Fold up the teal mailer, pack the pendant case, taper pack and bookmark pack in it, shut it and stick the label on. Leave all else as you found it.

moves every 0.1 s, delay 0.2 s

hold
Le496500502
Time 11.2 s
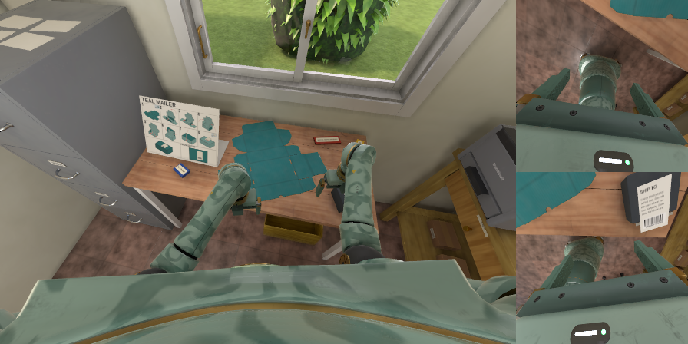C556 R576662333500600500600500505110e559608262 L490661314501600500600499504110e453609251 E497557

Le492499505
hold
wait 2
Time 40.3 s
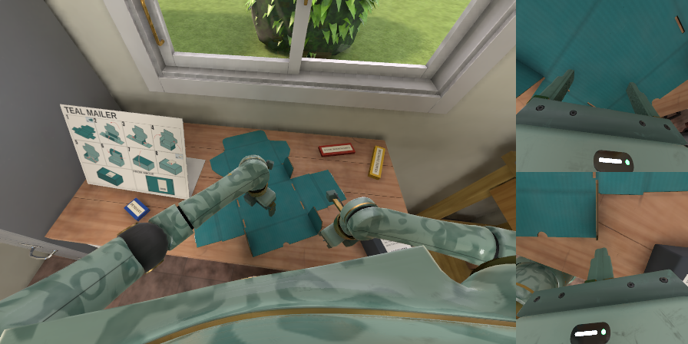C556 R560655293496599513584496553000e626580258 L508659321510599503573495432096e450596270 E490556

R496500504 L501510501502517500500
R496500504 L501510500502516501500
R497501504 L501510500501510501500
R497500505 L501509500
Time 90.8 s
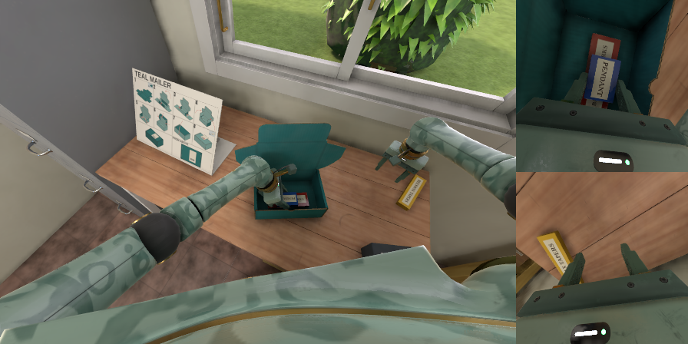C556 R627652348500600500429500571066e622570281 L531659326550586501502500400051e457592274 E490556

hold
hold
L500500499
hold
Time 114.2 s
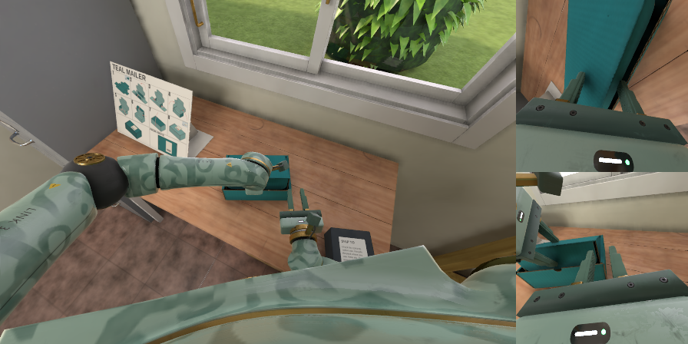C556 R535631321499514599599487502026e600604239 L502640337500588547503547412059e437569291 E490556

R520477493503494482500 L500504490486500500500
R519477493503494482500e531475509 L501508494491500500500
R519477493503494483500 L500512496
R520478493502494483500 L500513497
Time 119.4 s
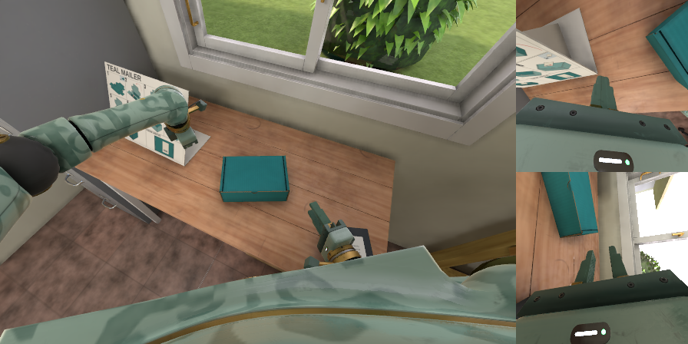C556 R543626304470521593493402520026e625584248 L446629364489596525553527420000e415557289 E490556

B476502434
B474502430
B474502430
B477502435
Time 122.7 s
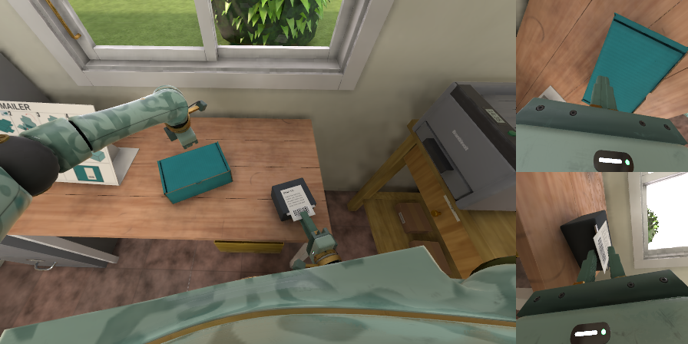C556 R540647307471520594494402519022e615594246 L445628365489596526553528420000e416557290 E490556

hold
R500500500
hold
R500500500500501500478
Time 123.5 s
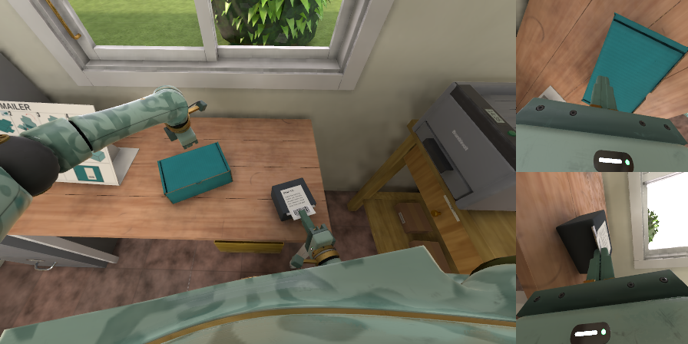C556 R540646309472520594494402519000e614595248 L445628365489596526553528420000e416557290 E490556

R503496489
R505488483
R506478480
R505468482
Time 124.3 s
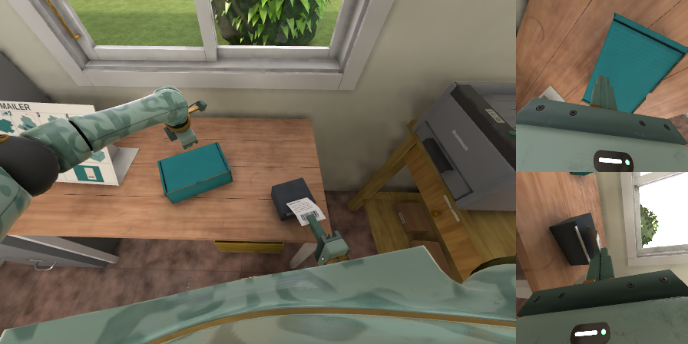C556 R543632300472521594494402520000e622588243 L445628365489596526553528420000e416557290 E490556

hold
hold
R483497514500499500500e491510511
R467494529500498500500
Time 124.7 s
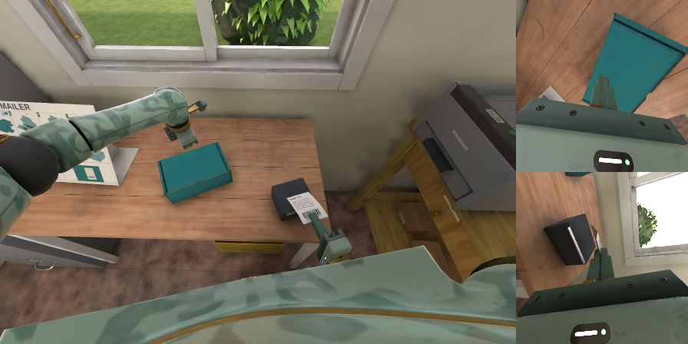C556 R543629300472521594494402520000e623586243 L445628365489596526553528420000e416557290 E490556

R460492535500498500500
R459492533500498500500
R458491530500498500500
R457491528500498500500
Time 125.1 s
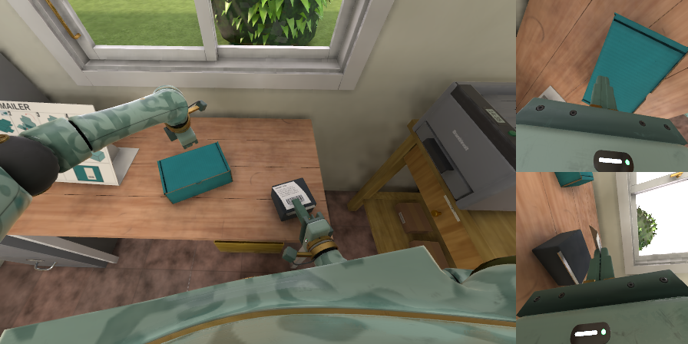C556 R530627311470521593494402520000e616593249 L445628364489596526553527420000e416557290 E490556

R454494526500497500500e462518524
R452497524e460515524
R452501522499498500500
R452504521499498500500
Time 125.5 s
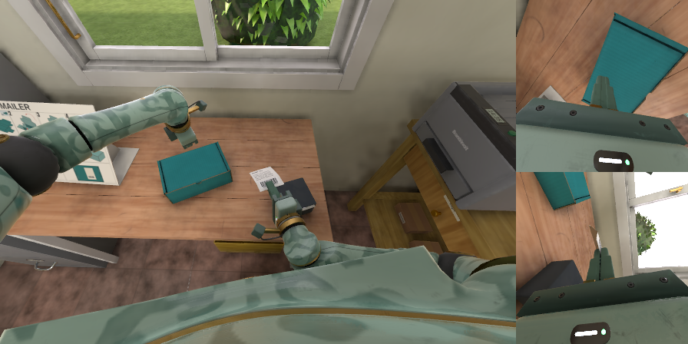C556 R511624323467520592493402519000e601602258 L445628365489596526553528420000e416557290 E490556

R451506520500497500500
R451507519
R451507519499498499500
R451507519499498500500e453498519
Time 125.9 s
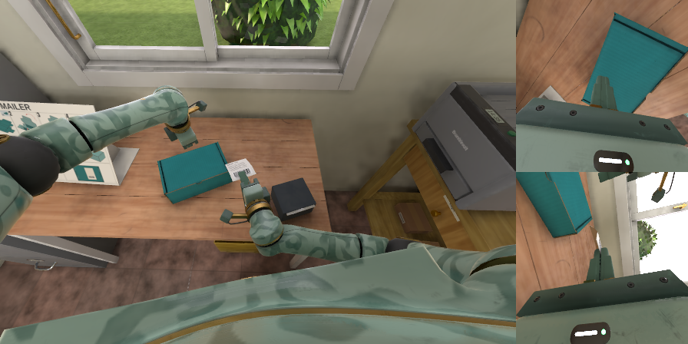C556 R490626333465520591493402519000e582607266 L445628365489596526553528420000e416557290 E490556

R451507519499498500500
R451507519499497500500
R451507519
R455507517500498500500
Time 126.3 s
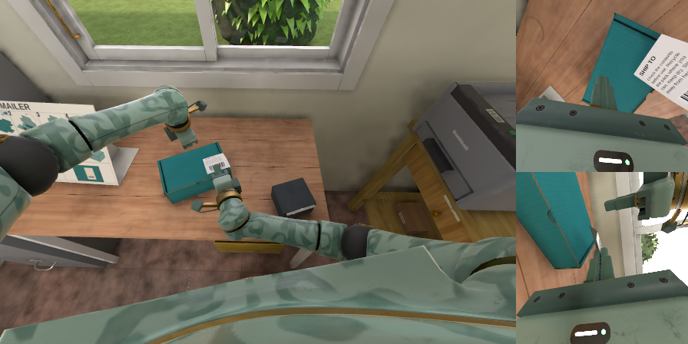C556 R469628342463520590492402519000e561606273 L445628365489596526553528420000e416557290 E490556

R472504510
R491502503
hold
hold
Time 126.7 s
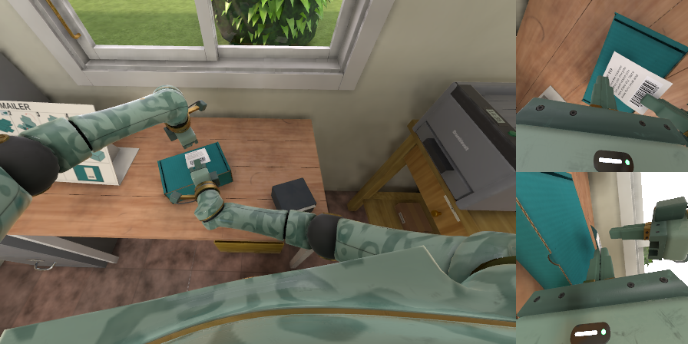C556 R454631348461520590492402518000e543601277 L446628365489596526553527420000e416557290 E490556

R497511499499500499500 L501510498
R495521498498500499500 L502520496
R496523497497500499500 L503524495
R499520497496500498500 L503523495500499500500
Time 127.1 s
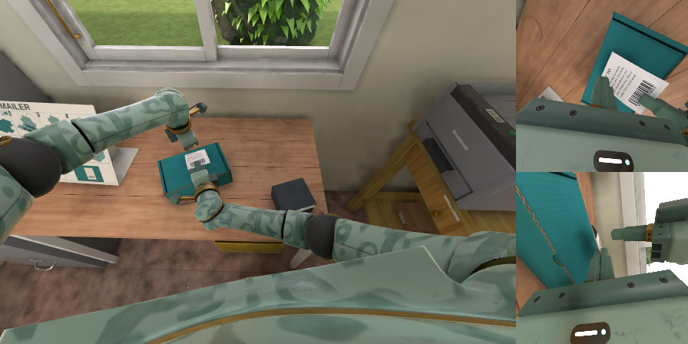C556 R453634348461521589491402519000e541601277 L446631364489596525553527420000e416558290 E490556

R501512498 L503523494
L503522495
L501518497
L501513498
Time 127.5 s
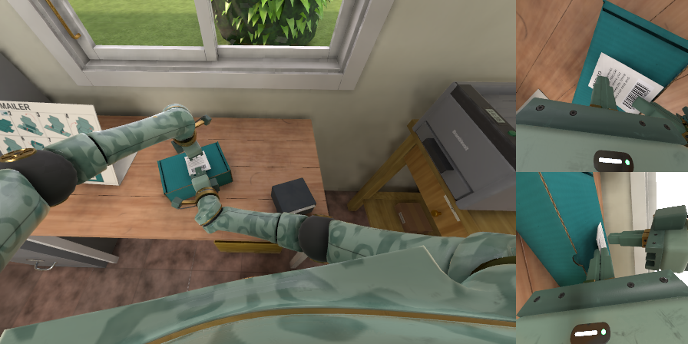C556 R453641347461525589489403523000e537600276 L447641362489596525554527420000e419564289 E490556

L500508499
R500499499500500500510 L500509499
L500509500
R500500499
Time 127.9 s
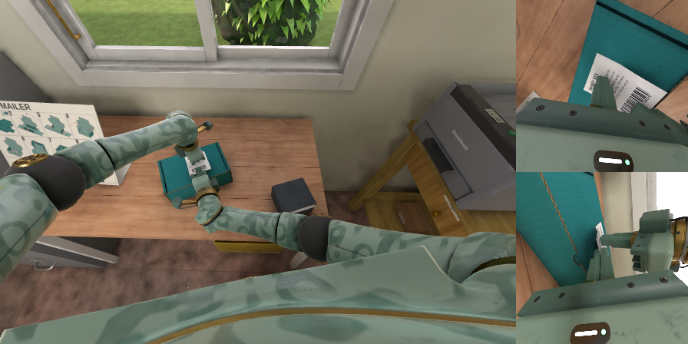C556 R453641347461526589489403523000e537600276 L447645362489596526554528421000e421567289 E490556

hold
R501500499 L500507499
R506498487 L500501499
R514496476e526513490 L501494497
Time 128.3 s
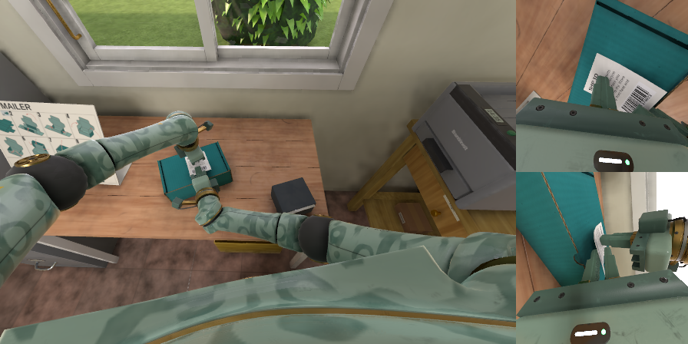C556 R453641347461525589489403523010e537600276 L447645362488596526554528421000e421567289 E490556

R526491483 L508494483
R535487497 L513497470
R539486506 L510504477
R539486508500500500540 L504509492
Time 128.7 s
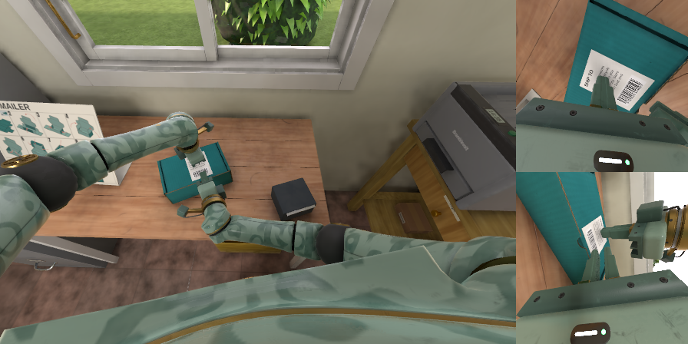C556 R461638340461526588489403524010e547604273 L450644357489596525554527420000e418566288 E490556

R540486509 L501509499
R537487508e538497506 L501508499e504501501
R522493505 L500509499
R507498503 L500507499
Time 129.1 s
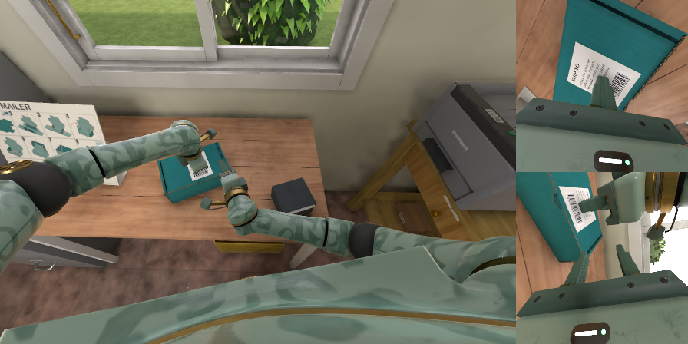C556 R478632343461526588489404524050e565606274 L451646353488596526554528421000e415567286 E490556

L500501499
L502494497
L508494483
L513497471
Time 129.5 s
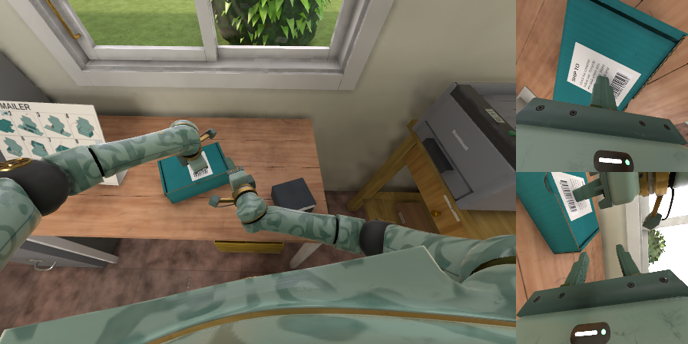C556 R481631344461526588489404524050e572605275 L451645353488596525554528421000e415566286 E490556

L509504477
L503508492
L501510499
L501508500
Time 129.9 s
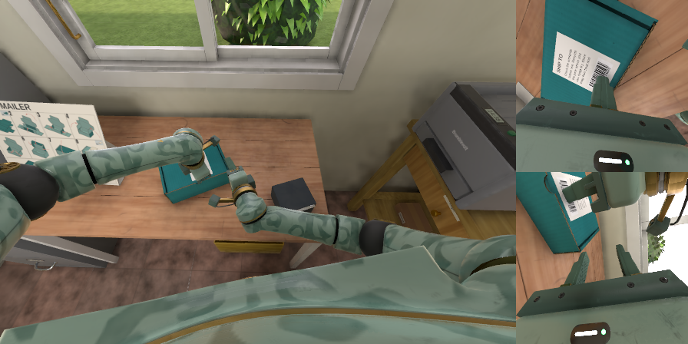C556 R481631344461526588489403524050e571605275 L455645345489596526554528421000e411566284 E490556

L501508500
R500500501 L501507500
L501501500
L500492499
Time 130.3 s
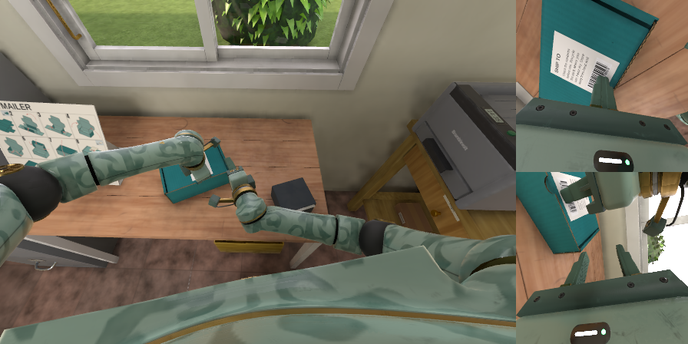C556 R481631344461526588489403524050e571605276 L455646345488596526554528421000e412567285 E490556

L494480495
L488471490500500500540
L485469487500500500540
L485470486500500500540e476479492
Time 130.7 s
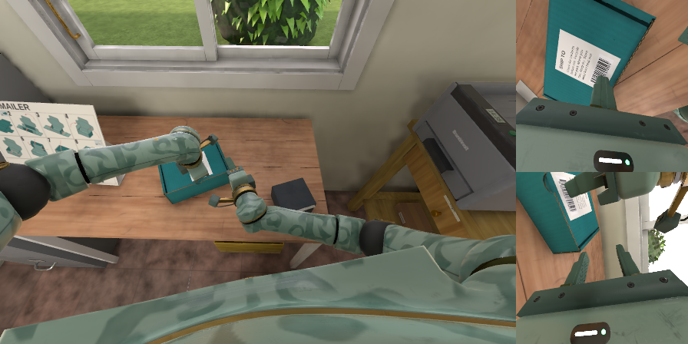C556 R481631344461526588489403524050e571605275 L453640343489596525554527420000e409565283 E490556

L484469487500500500520
L485471488
L491481492499500500500
L497493497
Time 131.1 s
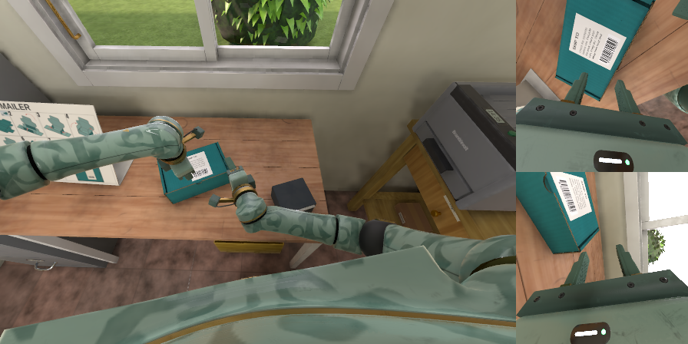C556 R481631344461526588489403524050e571605275 L446628337489596526554528421050e399557280 E490556

hold
hold
hold
hold
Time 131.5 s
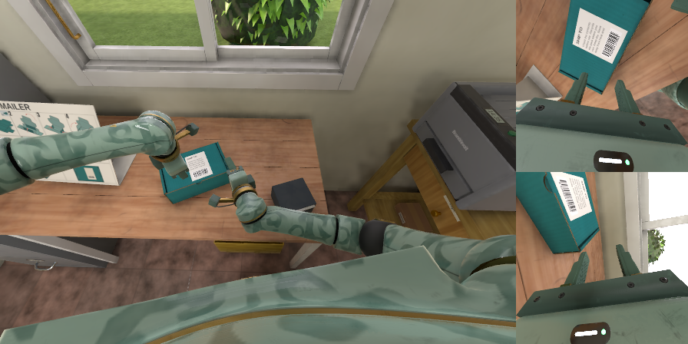C556 R481631344461526588489403524050e571605275 L445625336489596525554527420050e396554278 E490556

hold
hold
hold
hold
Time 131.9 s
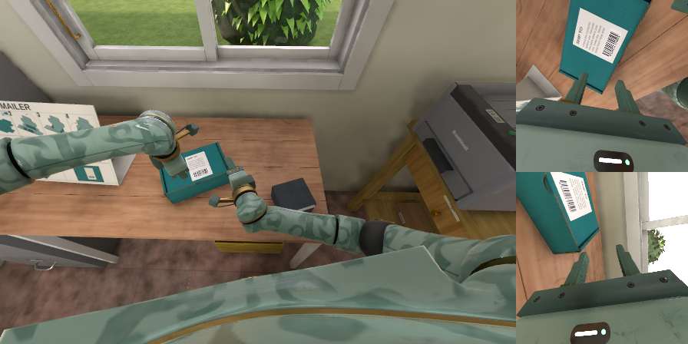C556 R481631344461526588489403524050e571605275 L445625336489596525554527420050e396554279 E490556

hold
hold
hold
hold
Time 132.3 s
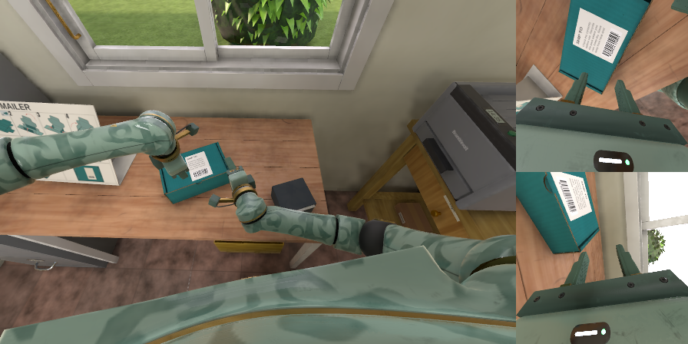C556 R481631344461526588489403524050e571605275 L445625336489596525554527420050e396554279 E490556

done
